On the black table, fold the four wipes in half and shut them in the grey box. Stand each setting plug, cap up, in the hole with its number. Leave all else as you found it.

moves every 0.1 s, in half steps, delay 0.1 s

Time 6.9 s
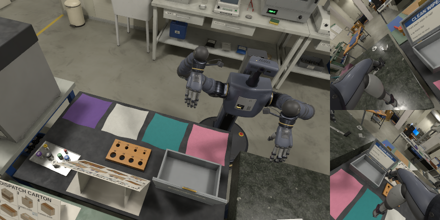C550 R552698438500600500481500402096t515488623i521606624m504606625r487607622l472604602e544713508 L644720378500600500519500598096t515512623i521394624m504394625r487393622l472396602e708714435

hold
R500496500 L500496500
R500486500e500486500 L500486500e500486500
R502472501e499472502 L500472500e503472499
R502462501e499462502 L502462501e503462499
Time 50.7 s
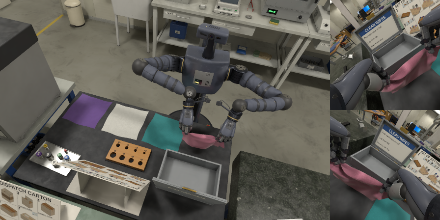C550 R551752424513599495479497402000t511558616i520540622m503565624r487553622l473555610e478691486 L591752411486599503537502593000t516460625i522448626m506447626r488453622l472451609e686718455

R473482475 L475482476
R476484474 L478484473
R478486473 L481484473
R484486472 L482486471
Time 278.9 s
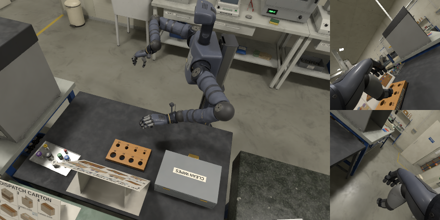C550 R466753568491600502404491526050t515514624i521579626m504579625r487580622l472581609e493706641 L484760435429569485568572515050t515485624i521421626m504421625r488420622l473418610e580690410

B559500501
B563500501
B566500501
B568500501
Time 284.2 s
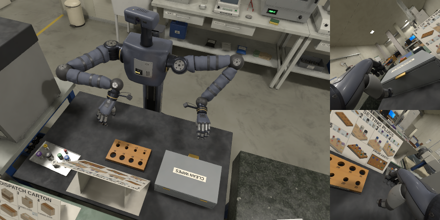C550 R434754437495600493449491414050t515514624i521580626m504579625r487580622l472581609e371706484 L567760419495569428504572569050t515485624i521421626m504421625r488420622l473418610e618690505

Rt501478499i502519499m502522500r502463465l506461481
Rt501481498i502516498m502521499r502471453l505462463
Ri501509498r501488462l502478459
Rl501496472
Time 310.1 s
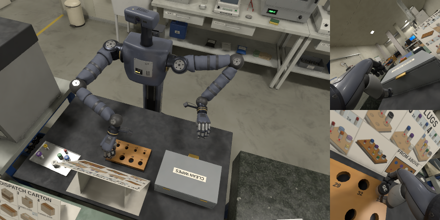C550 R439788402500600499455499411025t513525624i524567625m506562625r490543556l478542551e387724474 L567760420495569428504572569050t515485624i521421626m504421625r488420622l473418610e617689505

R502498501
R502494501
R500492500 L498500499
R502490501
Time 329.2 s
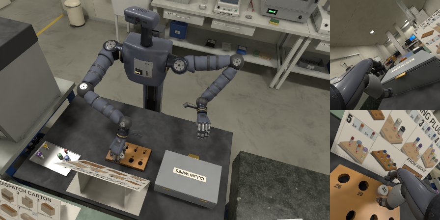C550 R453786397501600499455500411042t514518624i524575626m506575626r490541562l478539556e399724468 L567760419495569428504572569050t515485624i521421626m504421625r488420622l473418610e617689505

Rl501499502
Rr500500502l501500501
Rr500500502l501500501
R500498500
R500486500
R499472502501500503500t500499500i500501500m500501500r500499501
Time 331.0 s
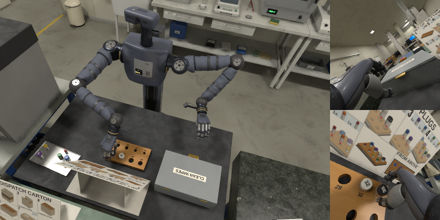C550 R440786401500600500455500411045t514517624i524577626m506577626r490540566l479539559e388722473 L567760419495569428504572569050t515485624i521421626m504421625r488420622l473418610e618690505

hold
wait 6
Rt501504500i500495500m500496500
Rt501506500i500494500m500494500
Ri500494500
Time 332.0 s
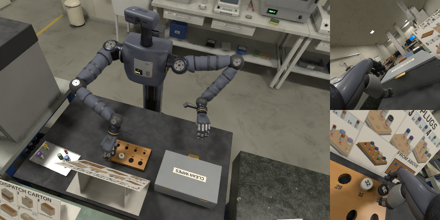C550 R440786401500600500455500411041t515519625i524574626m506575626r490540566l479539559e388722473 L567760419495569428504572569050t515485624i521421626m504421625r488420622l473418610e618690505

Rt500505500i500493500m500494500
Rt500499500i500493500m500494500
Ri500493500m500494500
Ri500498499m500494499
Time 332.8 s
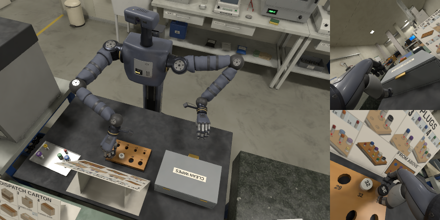C550 R440786401500600500455500411029t515522625i524566626m506565626r490540566l479539559e388722473 L567760419495569428504572569050t515485624i521421626m504421625r488420622l473418610e617690505

Rt503532489i497481493m499485493r500500497l501500497
Rr500500497
Rr500500497l501501498
Rt503530490r500500497l500500498
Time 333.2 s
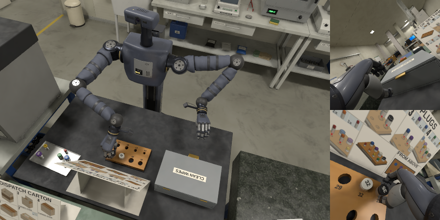C550 R440786401500600500455500411026t515523624i524565626m505564625r490540562l479539556e388722473 L567760419495569428504572569050t515485624i521421626m504421625r488420622l473418610e618690505

Rr500500497l500500498
hold
Rr500501497l500501498
R499502502
R496506502499500497500
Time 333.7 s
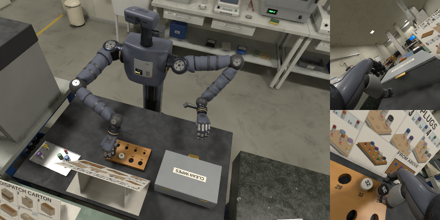C550 R440786401500600500455500411026t515524624i524566626m505564625r490540558l479540553e388722473 L567760419495569428504572569050t515485624i521421626m504421625r488420622l473418610e618690505

R496508502499500495500r500501499l500501499
R495510504499500495500
R494512503500500496500
R494514503500500496500t502530489r500501499l500501499
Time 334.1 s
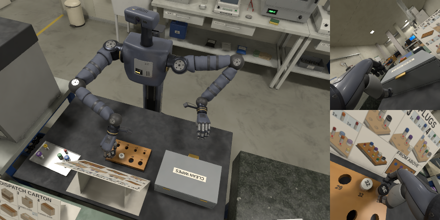C550 R440786401504600498455500411026t515524624i524566626m505564625r490541557l478541552e387723474 L567760420495569428504572569050t515485624i521421626m504421625r488420622l473418610e618690505

R494516503
R493518505501500498500
hold
hold
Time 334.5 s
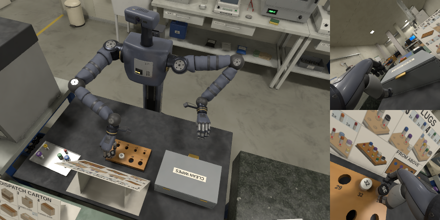C550 R440787401506600497455500411026t515523624i524565626m505564625r490542556l478542551e385723475 L567760420495569428504572569050t515485624i521421626m504421625r488420622l473418610e618690505

hold
Rm500487495r499501500
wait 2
R496518502
R498520503
R498522503
R498524503
R500526504 L499500497
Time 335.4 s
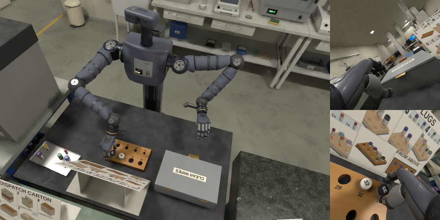C550 R440787401506600497455500411026t515523624i524565625m505564625r490543556l478542551e385723475 L567760420495569428504572569050t515485624i521421626m504421625r488420622l473418610e618690505

R500528504
hold
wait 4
R498518503
R499510502
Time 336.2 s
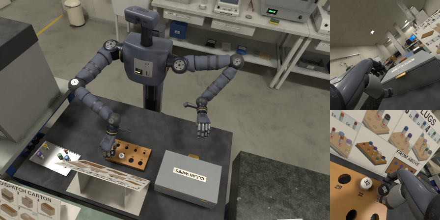C550 R440787401506600497455500411026t515523624i524565625m505564624r490543556l478542551e385723475 L567760420495569428504572569050t515485624i521421626m504421625r488420622l473418610e617689505

R499504502
R499498502
R500496500
R497494501
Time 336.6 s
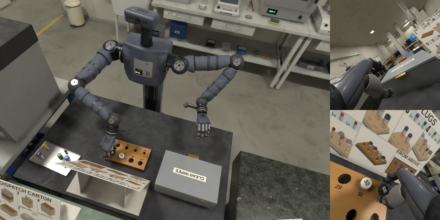C550 R440787402506600498455501411026t515523624i524565626m505564625r490543556l478542551e385723475 L567760419495569428504572569050t515485624i521421626m504421625r488420622l473418610e617689505

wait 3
R499498502
R497500501t502524494i498486496m500490496
Rt501508499i499495499m500496499 L497500501
Rt500499500i500501500m500501500
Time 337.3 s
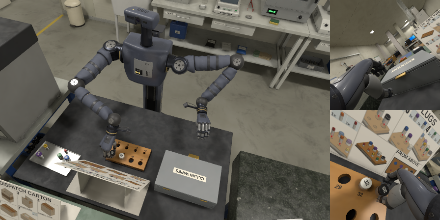C550 R439787402506600498455501411027t515523624i524565626m505564625r490543556l478542551e385723475 L567760419495569428504572569050t515485624i521421626m504421625r488420622l473418610e617689505

Rt500498500i500502500m500502500
Rt500497500i500503500m500503500
Rt500497500i500504500m500504500
R502500501t500494500i500509500m500510500r500498503l501498503 L502500501
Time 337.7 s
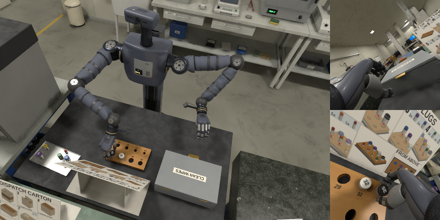C550 R439787402506600498455501411032t515520624i524568626m505566625r490543556l478542551e385723475 L567760419495569428504572569050t515485624i521421626m504421625r488420622l473418610e618690505

R503500499t500497500m501509500r500498506l500499503
Rt500499500r500499504l500499504
Rt500501500r500500502l500499502
Rr500500502l501498504
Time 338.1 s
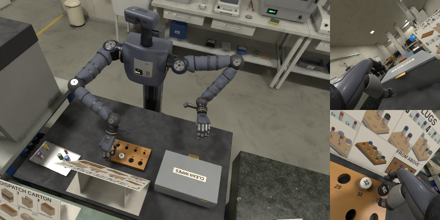C550 R439787402506600498455501411045t515516624i524576626m506576625r490541561l478541554e385723475 L567760419495569428504572569050t515485624i521421626m504421625r488420622l473418610e617689505

Rt500501500
Rr500500502l501499503
Rr500500502
Rr500500502l500500502
R500496500r500500502
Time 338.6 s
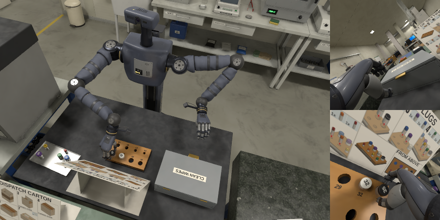C550 R439787402506600498455501411045t515517624i524577626m506576625r490541564l479539558e385723475 L567760419495569428504572569050t515485624i521421626m504421625r488420622l473418610e617689505

R499482502
R497466501r500499501
R492458502
R481456505501500503500
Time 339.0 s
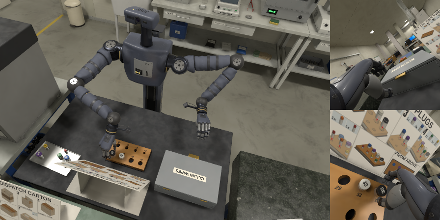C550 R439783402506600498455501411045t515517624i524577626m506576625r490541566l478539560e384721475 L567760419495569428504572569050t515485624i521421626m504421625r488420622l473418610e618689505

R454462508502500508500
R430472512504500509500t500501500i500498499
R415484515503504506500i500499499m500499500
R414492517501506503500i500499500m501500500
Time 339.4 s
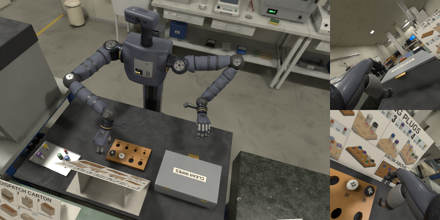C550 R430775403501600499455500411044t515517624i524576626m506576625r490540566l478539560e378715478 L567760419495569428504572569050t515485624i521421626m504421625r488420622l473418610e617690505

R415496515500508500500t500506499i499497500m500497499l501500499
R415496515500510500500t500502500i500498500m500498500l501500500
R413498514500510500500t500509499i499496499m500495499r500500499l501501499
R413498514500510500500t500499500i500501500m500500501r501500500l500501500
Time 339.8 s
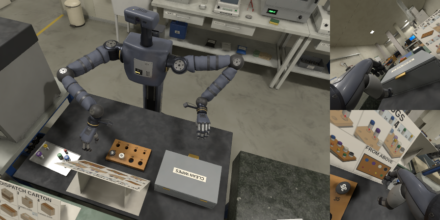C550 R411773407500600500450500414038t515521624i524573625m506574625r490540566l479539559e368713487 L567760419495569428504572569050t515485624i521421626m504421625r488420622l473418610e617690505

R413500514500508500500i500501500
R412500511500506500500r500500501l500500501
R408500507502506501500t500498501
R407500501500506500500
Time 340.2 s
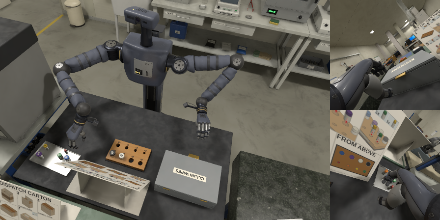C550 R391773409500600500445500417038t515521624i524574625m506574626r491540566l479540559e360713497 L567760419495569428504572569050t515485624i521421626m504421625r488420622l473418610e617690505

R405500496500506500500
R405502493500506500500
R405502488500506500500
R406504487
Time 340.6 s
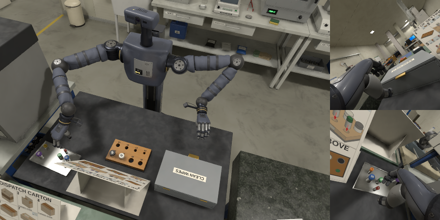C550 R370773409500600500441500419039t515520625i524574625m506574626r490540566l479539560e356712504 L567760419495569428504572569050t515485624i521421626m504421625r488420622l473418610e617689505

R410504484499504502500
R413504482499504502500
R423504478
R431504479499502502500
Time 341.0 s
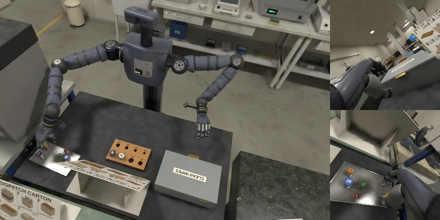C550 R350774405500600500438500421039t515520625i524574625m506574626r490540566l479539560e356713504 L567760419495569428504572569050t515485624i521421626m504421625r488420622l473418610e617689505

R443504478
R455508478
R467516481
R479524485
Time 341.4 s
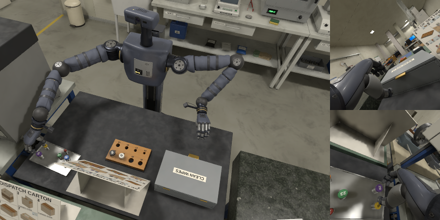C550 R337775400500600500438500422039t515520625i524574625m506574626r490540566l479539560e359715499 L567760419495569428504572569050t515485624i521421626m504421625r488420622l473418610e617689505

R489516491
hold
hold
hold
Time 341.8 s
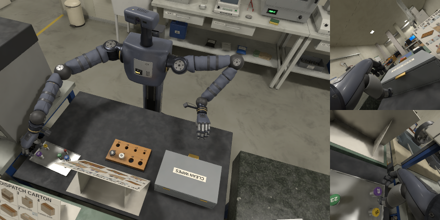C550 R334779398500600500438500422039t515520625i524574625m506574626r490540566l479539560e361717496 L567760419495569428504572569050t515485624i521421626m504421625r488420622l473418610e617689505

hold
hold
hold
R500508500
R503516499
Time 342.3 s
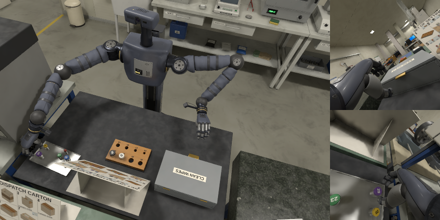C550 R334779398499600500438500422039t515520625i524574625m506574626r490540566l479539560e361717496 L567760419495569428504572569050t515485624i521421626m504421625r488420622l473418610e617690505

R503520499
R500520500
R498522499
R500522500
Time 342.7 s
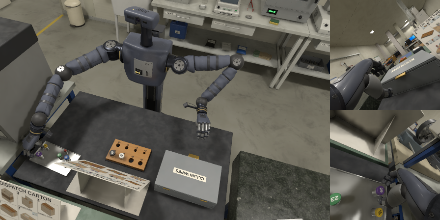C550 R334783398500600500438500422039t515520625i524574625m506574626r490540566l479539560e362718496 L567760419495569428504572569050t515485624i521421626m504421625r488420622l473418610e617690505

R502520501
R500516500
R500510500
hold
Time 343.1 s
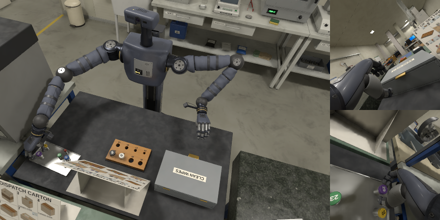C550 R334787398500600500438500422039t515520625i524574625m506574626r490540566l479539560e363720495 L567760419495569428504572569050t515485624i521421626m504421625r488420622l473418610e617690505

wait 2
Rt500506500i500496501m500494500
hold
Rt500506500i500495500m500494500
Rt500505500i500493500m500494500
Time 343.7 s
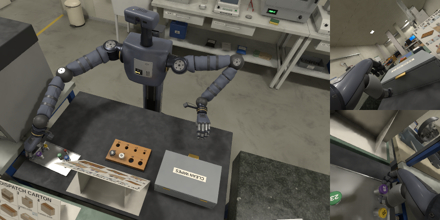C550 R334788398499600500438500422031t515524625i524571626m506569626r490540566l479539560e363721495 L567760419495569428504572569050t515485624i521421626m504421625r488420622l473418610e617690505

Rt500505500i500493500m500494500
Rt499500500i500494500m500494500
Rt500506498i500496498m500497498l500500499
Rt501518494i499492497m500493496r500500497l500500498
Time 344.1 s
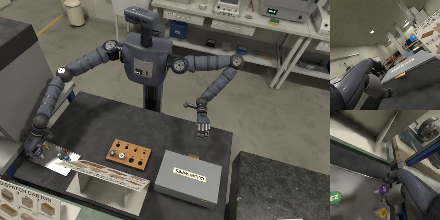C550 R334787398499600500438500422024t515526625i524565626m506564626r490540566l479539560e363721495 L567760419495569428504572569050t515485624i521421626m504421625r488420622l473418610e617690505

Rt503529490i498489496m499490495l501500497
Rt503530489i498487496m499488495r500500497
Ri498486495m499487494r500500497l501500497
Rt504527490i497485495r500500497
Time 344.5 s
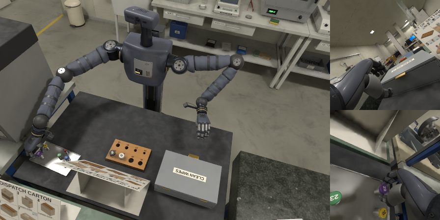C550 R334788398499600500438500422020t515529624i524565625m506563625r490540563l479539557e363721495 L567760419495569428504572569050t515485624i521421626m504421625r488420622l473418610e617690505

Rr500500497l500500498
Rm500488495r500500497l500500498
hold
R500492500r500501497l500501498
